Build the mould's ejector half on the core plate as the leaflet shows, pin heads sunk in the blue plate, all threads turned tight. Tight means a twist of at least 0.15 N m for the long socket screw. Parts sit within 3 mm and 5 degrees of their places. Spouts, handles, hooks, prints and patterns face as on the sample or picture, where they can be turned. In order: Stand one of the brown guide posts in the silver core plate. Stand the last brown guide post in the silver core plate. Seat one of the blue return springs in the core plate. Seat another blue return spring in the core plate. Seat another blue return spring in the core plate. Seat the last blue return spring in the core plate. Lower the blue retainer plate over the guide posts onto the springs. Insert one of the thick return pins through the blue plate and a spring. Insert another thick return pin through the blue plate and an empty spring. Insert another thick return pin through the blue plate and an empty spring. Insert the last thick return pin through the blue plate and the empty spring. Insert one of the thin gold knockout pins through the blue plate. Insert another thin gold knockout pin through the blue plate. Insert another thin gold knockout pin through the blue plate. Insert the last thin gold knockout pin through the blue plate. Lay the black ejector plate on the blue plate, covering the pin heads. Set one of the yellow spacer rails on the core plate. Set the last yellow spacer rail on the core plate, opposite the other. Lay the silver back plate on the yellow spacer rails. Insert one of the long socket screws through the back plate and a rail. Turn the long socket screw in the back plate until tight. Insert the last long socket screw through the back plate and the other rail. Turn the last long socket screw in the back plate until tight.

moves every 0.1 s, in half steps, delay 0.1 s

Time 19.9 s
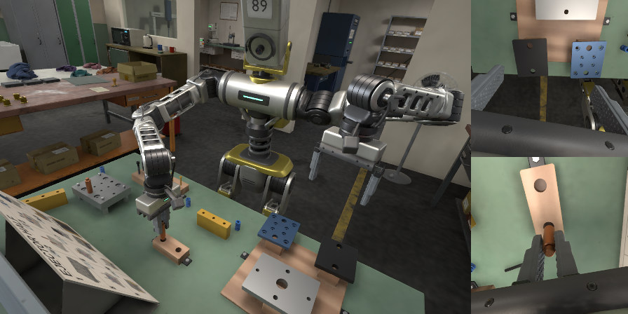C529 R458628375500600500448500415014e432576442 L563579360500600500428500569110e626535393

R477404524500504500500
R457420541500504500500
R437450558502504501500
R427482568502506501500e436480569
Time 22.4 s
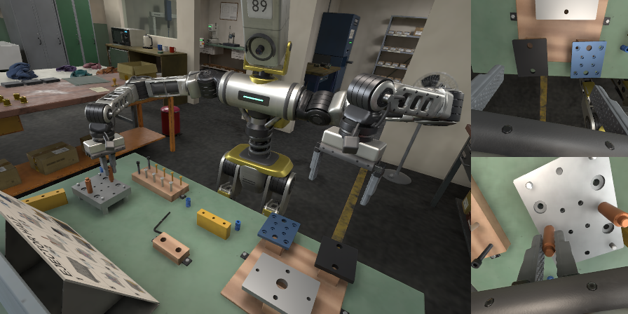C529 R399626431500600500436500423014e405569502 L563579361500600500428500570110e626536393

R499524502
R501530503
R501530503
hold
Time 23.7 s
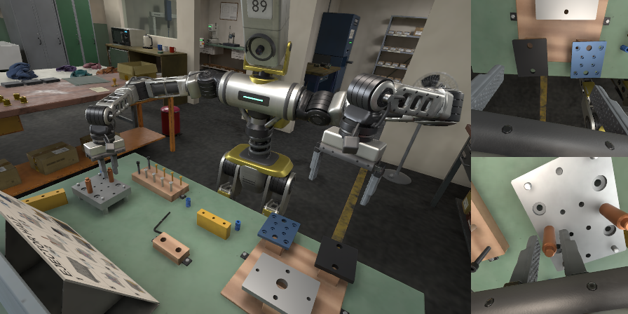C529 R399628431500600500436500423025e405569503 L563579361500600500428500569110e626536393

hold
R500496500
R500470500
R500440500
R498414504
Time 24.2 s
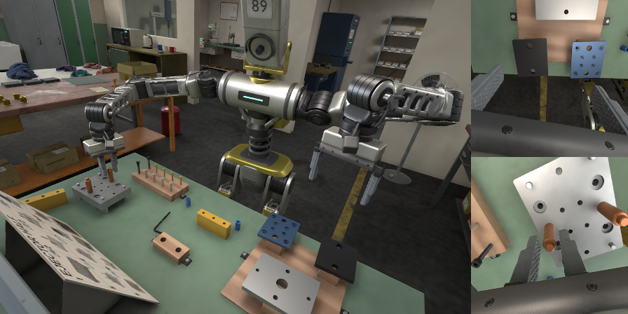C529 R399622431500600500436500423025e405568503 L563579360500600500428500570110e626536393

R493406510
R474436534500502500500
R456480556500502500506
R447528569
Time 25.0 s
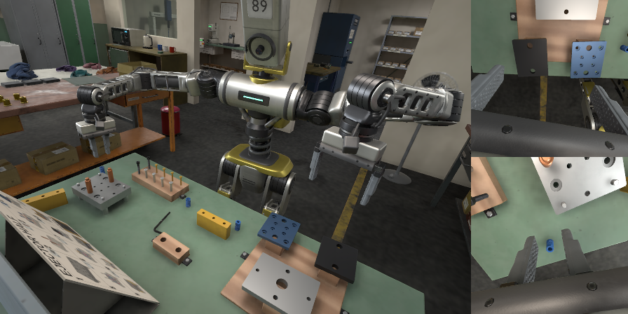C529 R383622452500600500434500425031e407562520 L563579360500600500428500569110e626536393

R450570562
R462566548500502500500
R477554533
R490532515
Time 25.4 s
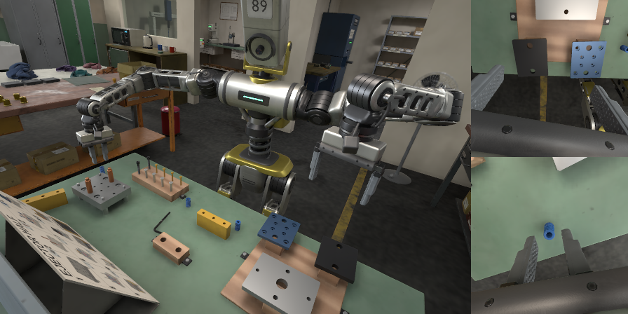C529 R375636462501600499433500425031e408562523 L563579361500600500428500569110e626536393

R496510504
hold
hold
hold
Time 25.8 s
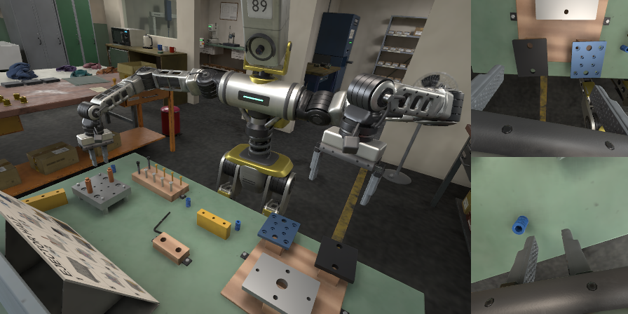C529 R374637463500600499433500425031e408562523 L563579361500600500428500569110e626536393

hold
hold
R517496506
R535492515
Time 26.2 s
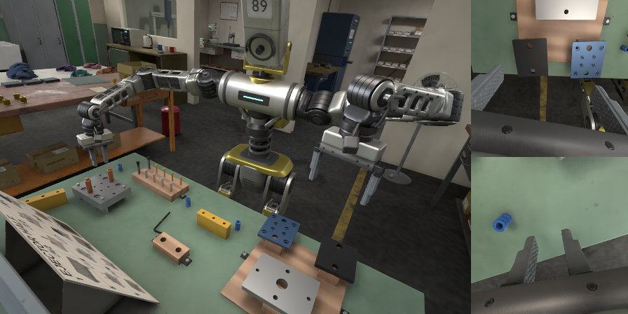C529 R376636464500600499433500425031e409561524 L563579360500600500428500570110e626536393

R554488527
R561488531
R551500524
R533516514
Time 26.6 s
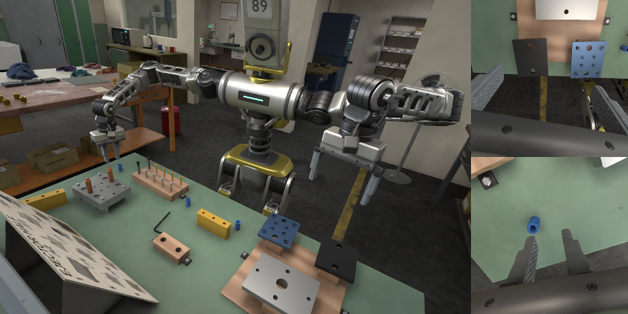C529 R387635469500600499433499425031e412556532 L563579361500600500428500570110e626536393

R516516508
R505506503
hold
hold
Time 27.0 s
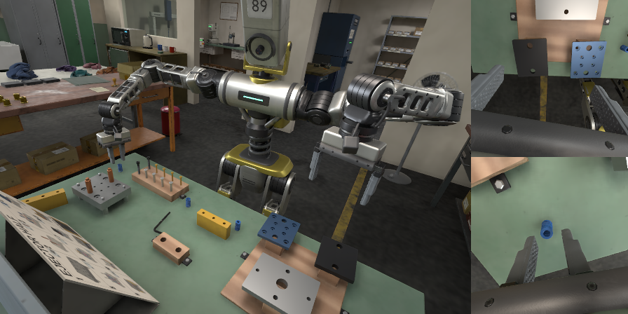C529 R389637470500600499433500425031e412555533 L563579361500600500428500570110e626536393

R502506501
R504514502
R505520503
R504524502
R502528501502500501500
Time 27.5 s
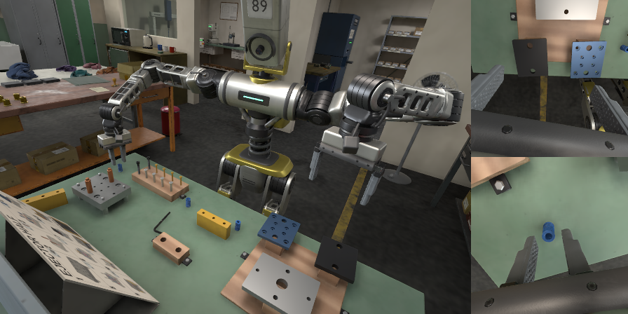C529 R389640470500600500433500425031e412556532 L563579361500600500428500570110e626536393

R500528500
R500518500
hold
hold
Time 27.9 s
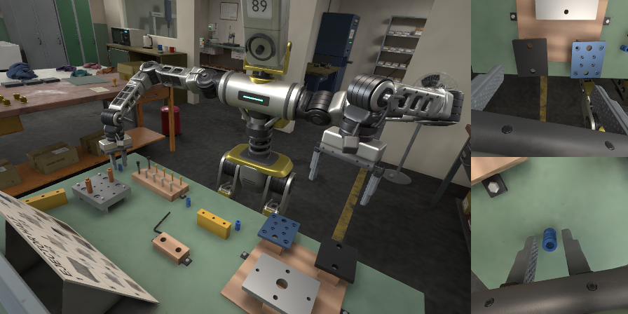C529 R390645470500600500433500425031e411557531 L563579360500600500428500569110e626536393

R500500500500500500468
hold
hold
hold
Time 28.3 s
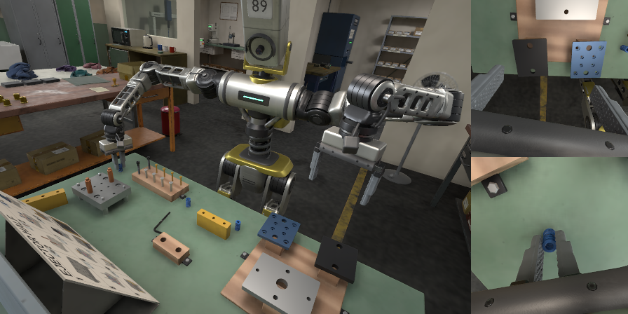C529 R390645470500600500433500425016e411557531 L563579361500600500428500569110e626536393

R498496499
R499472497
R501444489500502500500
R503436459500506500500
R506440427500510500500
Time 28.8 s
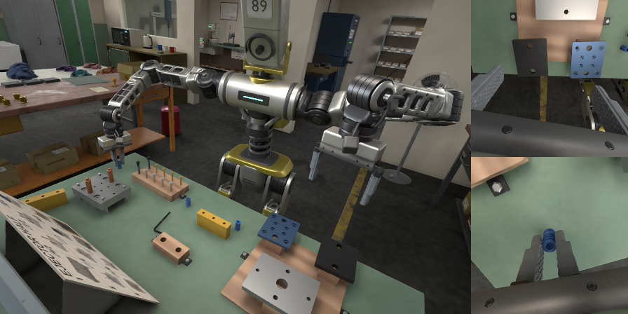C529 R390637468500600500433500426016e411556531 L563579361500600500428500569110e626536393

R506450404500510500500
R507456398500510500500e473532426
R507464398500512500500
R505472402500512500500
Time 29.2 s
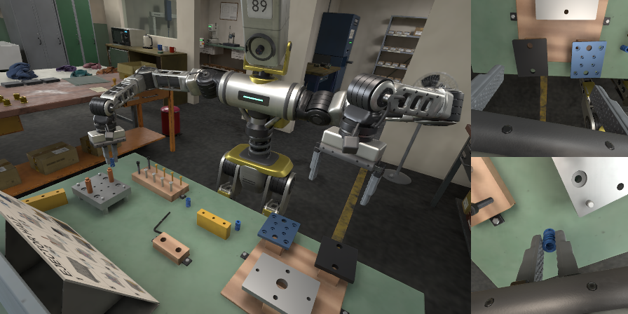C529 R391627448500600500427500432016e406563516 L563579361500600500428500570110e626535393

R505506428500508500500
R504530457
R502530483
hold
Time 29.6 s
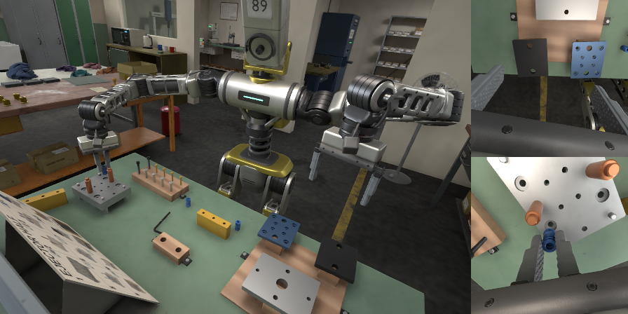C529 R392628435500600500424500435016e405568505 L563579360500600500428500570110e626535393

R499502502500502500500
hold
hold
hold
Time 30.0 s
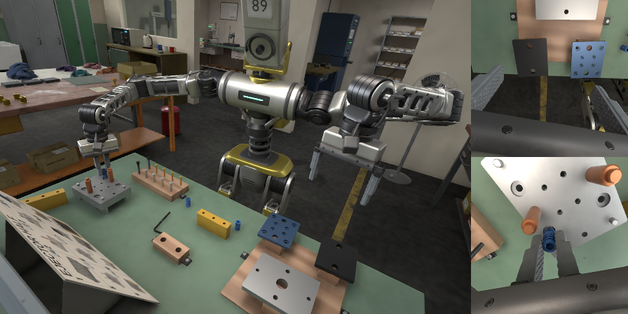C529 R392629435500600500423500436016e405568505 L563579361500600500428500569110e626535393

hold
R501506498
R501512498
R503516499
R500514500
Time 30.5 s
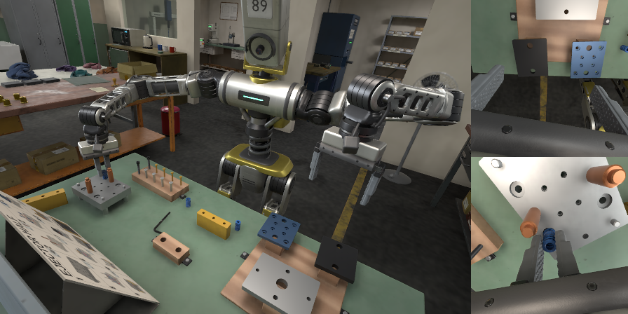C529 R392631435500600500423500436016e405568505 L563579360500600500428500569110e626535393

R500508500
hold
hold
R500502500500500500510
R500502500500500500508
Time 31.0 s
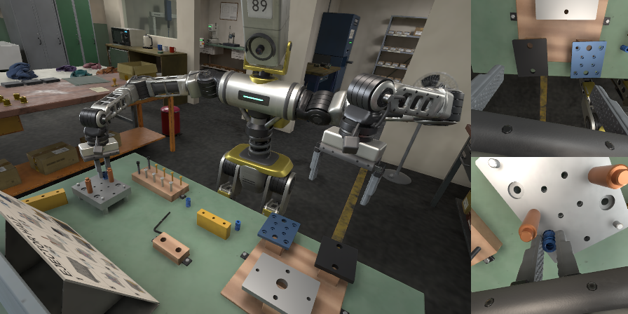C529 R392632435500600500423500436021e405569505 L563579361500600500428500570110e626535393

hold
hold
R500484500
R500458500
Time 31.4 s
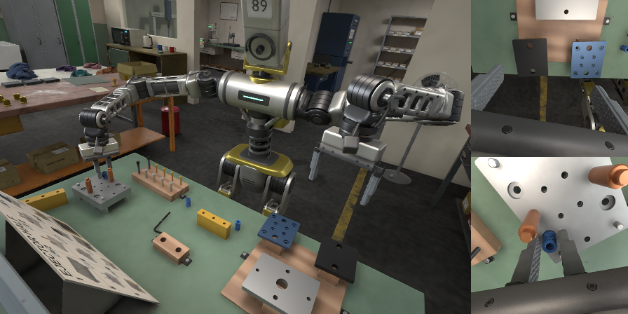C529 R392631435500600500423500436024e405569505 L563579361500600500428500569110e626535393

R504430500
R512410499
R532414494
R562434489
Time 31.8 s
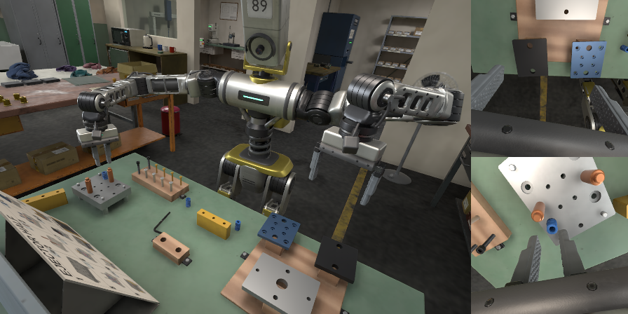C529 R395615434500600500423500436024e405565506 L563579361500600500428500569110e626535393

R584466484500502500508
R594500483
R598524484
R598536483
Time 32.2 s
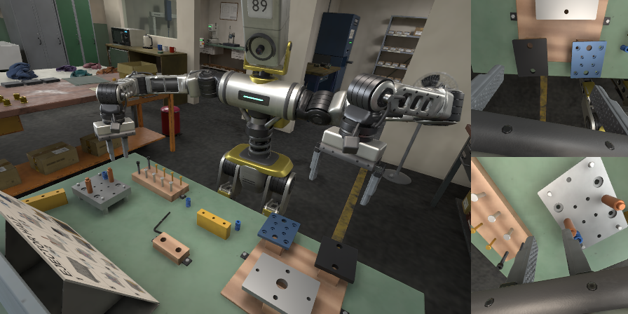C529 R414612431500600500423500437032e404566502 L563579361500600500428500569110e626535393

R597538482
R598538483
R596538484
R596538484501502498500e509528446
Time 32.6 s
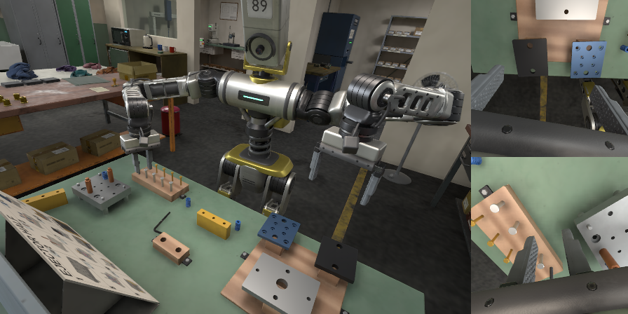C529 R435621427500600500423500437032e405572493 L563579361500600500428500570110e626535393

R597536482e513528439
R597536482
R596538484
R593540484498502499500
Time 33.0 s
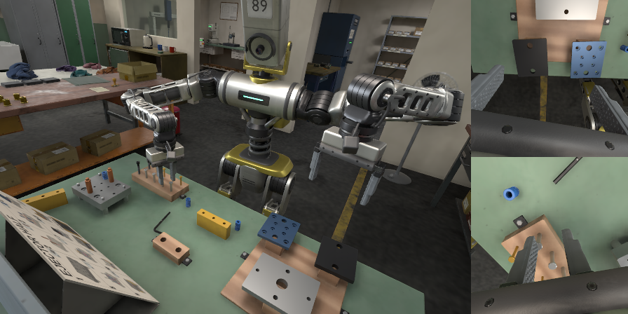C529 R455629424500600501422500437032e410579479 L563579360500600500428500570110e626535393

R579542486
R558542491
R534530495500500500500
R515514497
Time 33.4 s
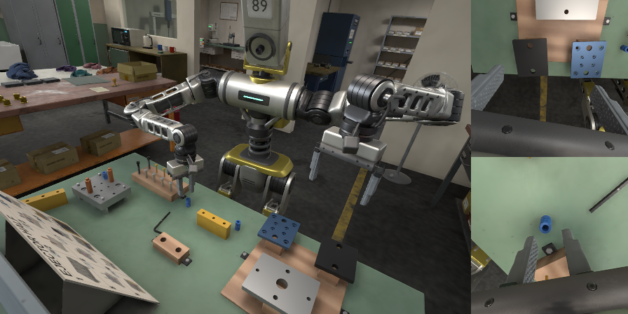C529 R469637422500600500422500438032e415586470 L563579360500600500428500570110e626535393

hold
hold
hold
R498514499
R498530499
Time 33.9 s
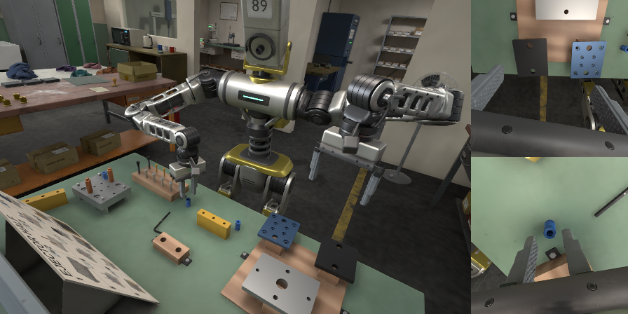C529 R469637421500600500422500438032e416586470 L563579361500600500428500570110e626535393

R500538500
R501534498
R501520498
R500508500
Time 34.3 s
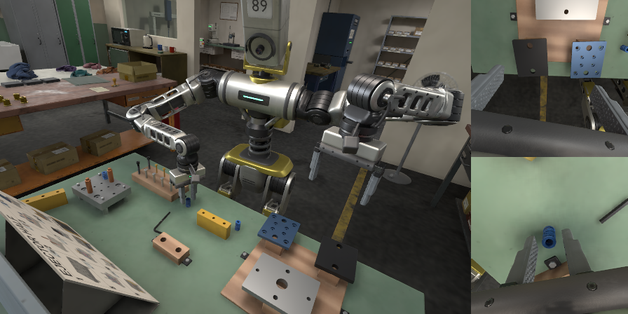C529 R469644421500600500422500438032e417589471 L563579361500600500428500569110e626535393

hold
hold
R500500500500500500468
hold
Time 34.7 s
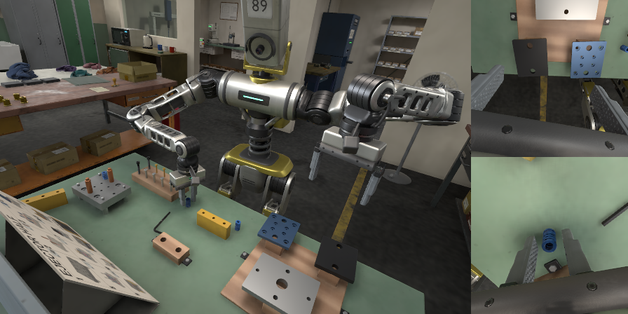C529 R469645421500600500422500438032e417589471 L563579361500600500428500569110e626535393

hold
hold
R500494500
R500474500
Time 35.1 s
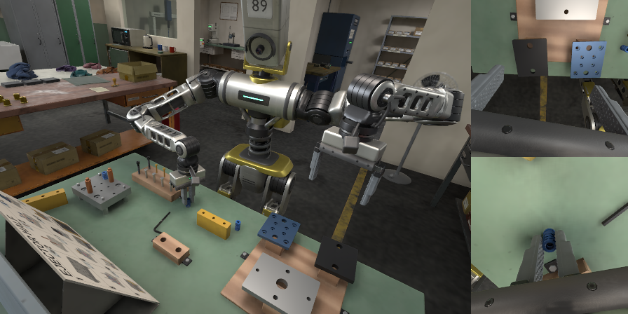C529 R469645421500600500422500438016e417589471 L563579361500600500428500569110e626535393

R493450501
R467438503
R439438505
R418452508500498500500
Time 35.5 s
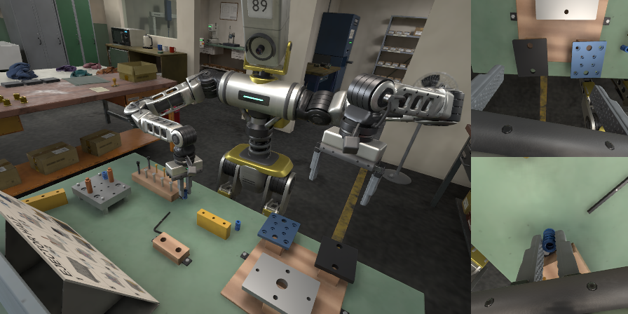C529 R462633422500600500422500438016e413582474 L563579360500600500428500570110e626535393

R406466508
R399476509
R399480509
R400482508500498500500
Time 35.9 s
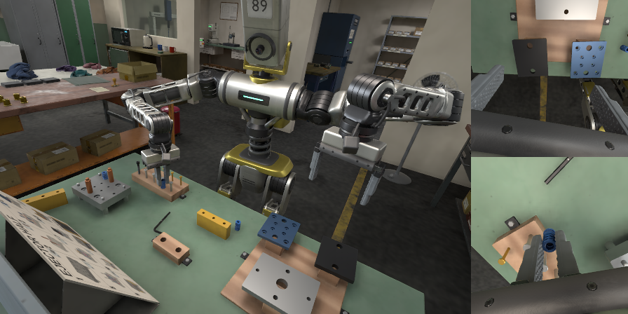C529 R442627424500600500422500437016e407575487 L563579361500600500428500570110e626535393

R400480508
R402480508
R402484508
R404496508502498501500
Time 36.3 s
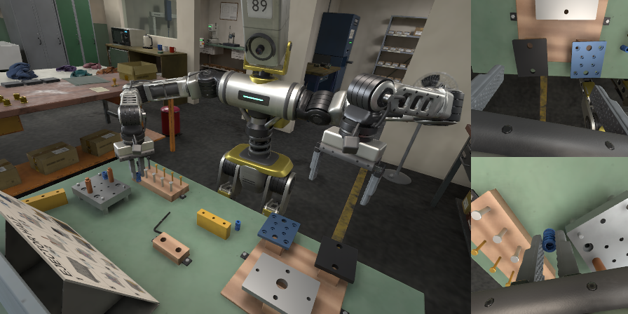C529 R421623425501600500423500437016e405570496 L563579361500600500428500569110e626535393

R413508508
R438528507499498502500
R467540503
R486530502
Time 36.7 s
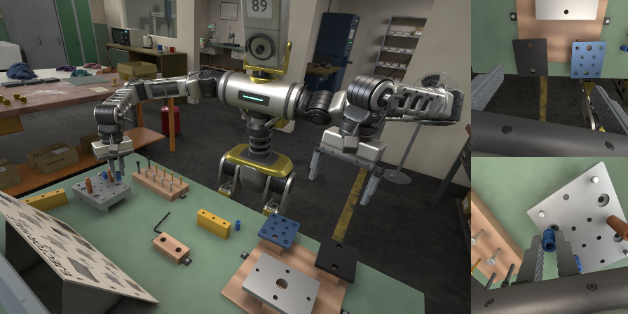C529 R407628427500600500424500435016e405570499 L563579361500600500428500569110e626535393

hold
hold
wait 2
R503502499
hold
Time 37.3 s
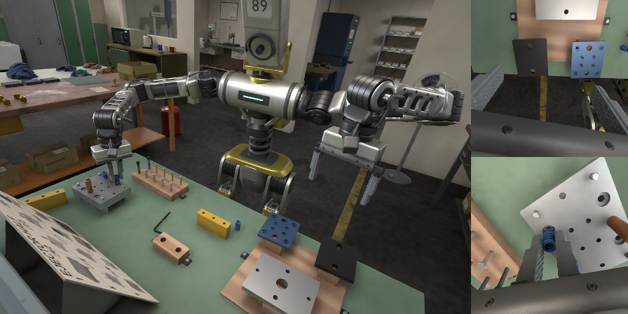C529 R407629427500600500424500435016e405571499 L563579361500600500428500569110e626535393

R503502499
R501504498
R500512500
R500518500
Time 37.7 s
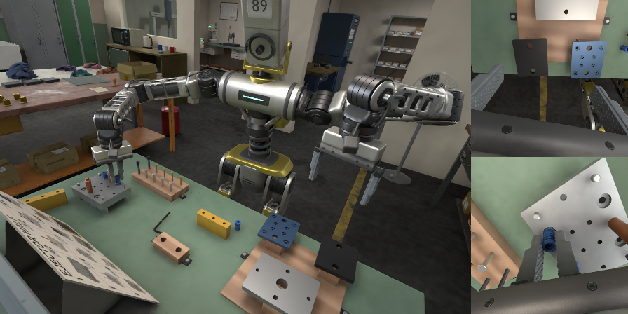C529 R407630426500600500424500435016e405571498 L563579360500600500428500570110e626535393

R500514500
hold
hold
R500500500500500500510
R500500500500500500508
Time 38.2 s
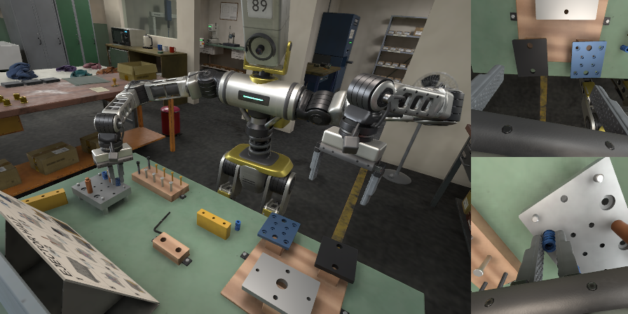C529 R407632426500600500424500435016e405572498 L563579361500600500428500570110e626535393

hold
hold
R500496500
R500478500
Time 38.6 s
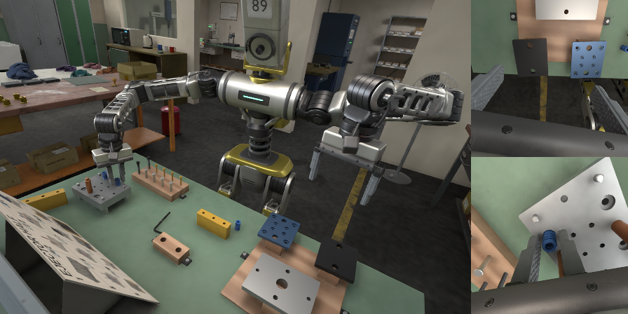C529 R407632426500600500424500435024e405572498 L563579361500600500428500570110e626535393

R502456501
R508440506
R515440514
R523470525
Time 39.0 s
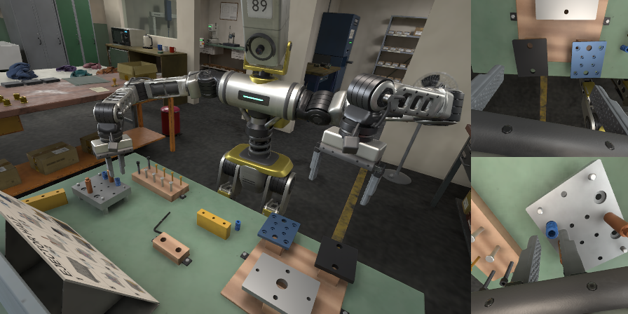C529 R408621428500600500424500435024e405568500 L563579360500600500428500569110e626535393

R527504527
R520516519
hold
hold
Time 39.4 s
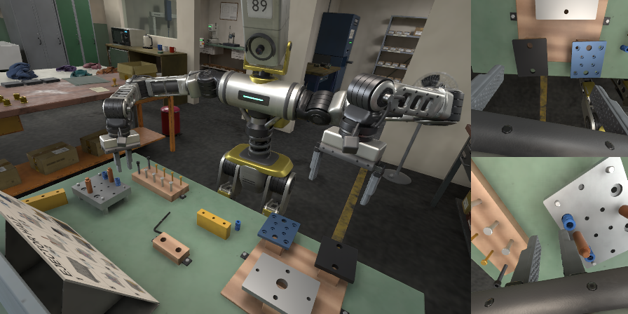C529 R412622432500600500424500435024e405568504 L563579360500600500428500569110e626535393

hold
B501500505
B504500518
B509500536
L503502499 B514501551
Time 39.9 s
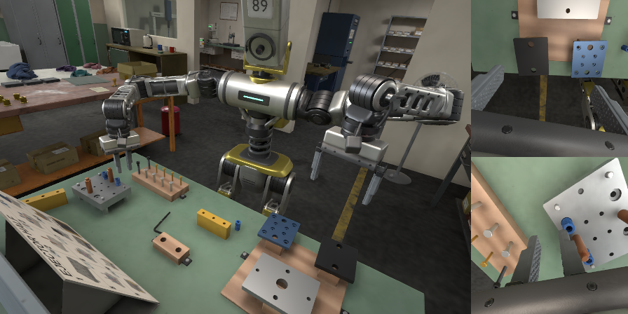C529 R413622427500600500426500433024e403568495 L567578361500600500426500567110e630535397

R502500496 B517501560
B517501561
B515501555
B511500542
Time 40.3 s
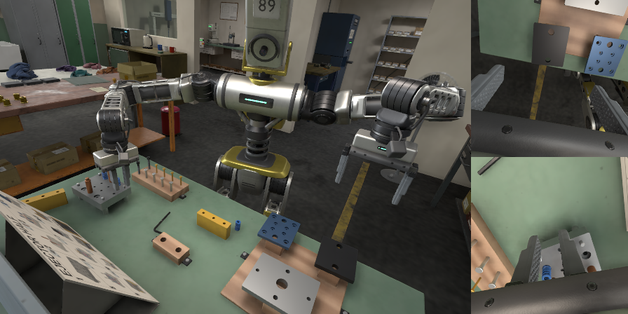C529 R422622400500600500438500421024e400568466 L584579362500600500415500553110e641536408

R499500502 B506500524
hold
R498500504 L497498501
hold
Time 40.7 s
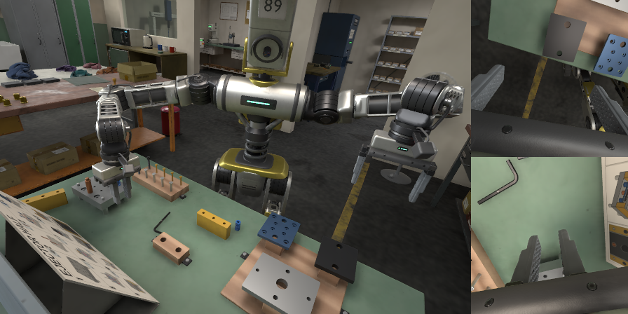C529 R426622392500600500443500418024e400568459 L591579363500600500412500548110e643536412

hold
hold
hold
R524502501500510500508
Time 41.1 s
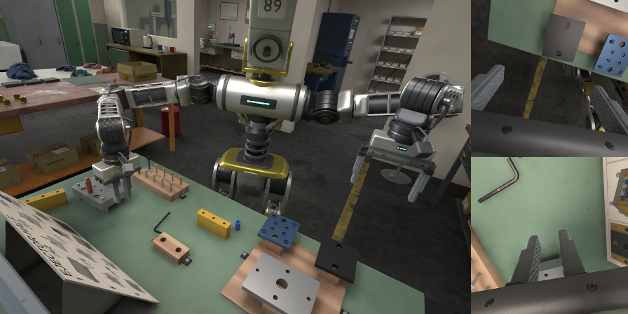C529 R426622392500600500443500418024e400568460 L590579363500600500412500548110e643536412

R548504502500522500500
R568506503500532500500
R577506503500536500500
R580506505500538500500
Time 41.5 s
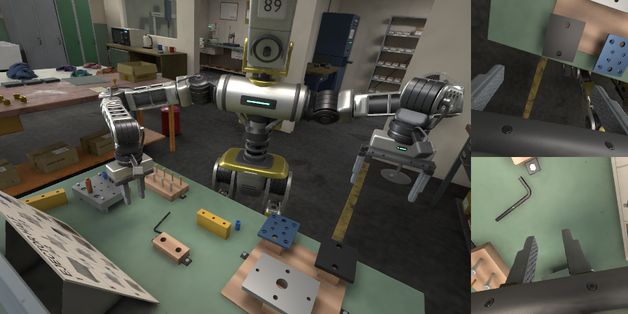C529 R439623393500600500428500431032e402571455 L590579363500600500412500548110e643535412

R579506504500540500500
R576508505500540500500
R574508504501540498500
R570506504501540498500
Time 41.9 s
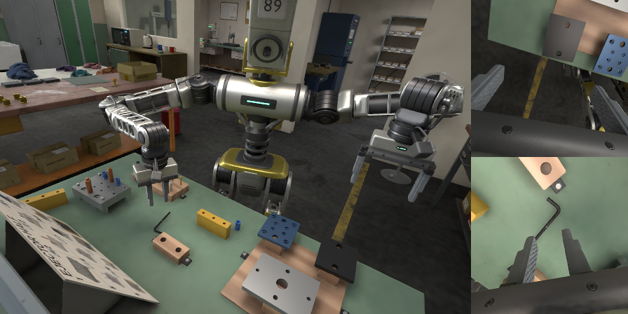C529 R455624394500600500411500454032e406576446 L590579363500600500412500548110e643535412

R572506503500540500500
R588508504500538500500
R604508503500538500500
R607508505500538500500
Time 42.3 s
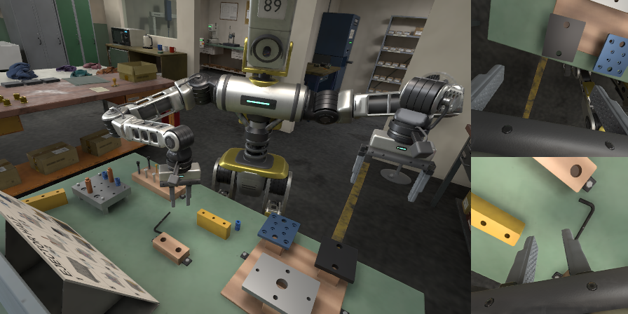C529 R474626395500600500402500481032e414582434 L590579363500600500412500548110e643535412

R606508507500538500500e565516430
R598508505501540498500e562502435
R589508502501540498500e558494442
R579510504501540498500e554494451
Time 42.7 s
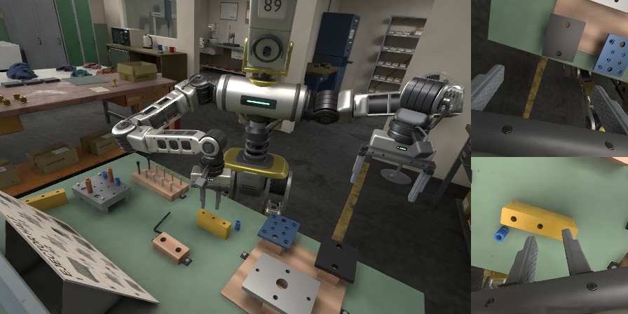C529 R495628396500600500400500509032e428584420 L590579363500600500412500548110e643535412

R570512504500540500500
R563516505500536500500
R555522503500530500500
R547534501498518499500
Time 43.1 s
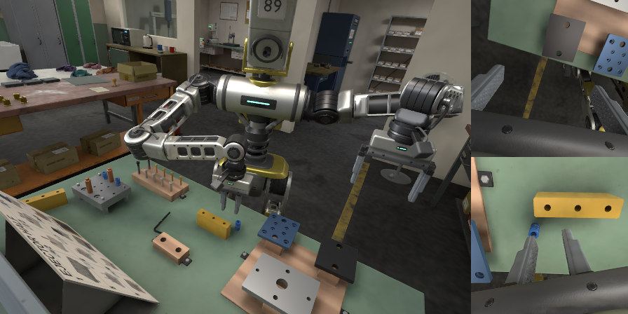C529 R508631396499600500406499535032e439586413 L590579363500600500412500548110e643536412

R537542503
R520528501
hold
R501500498
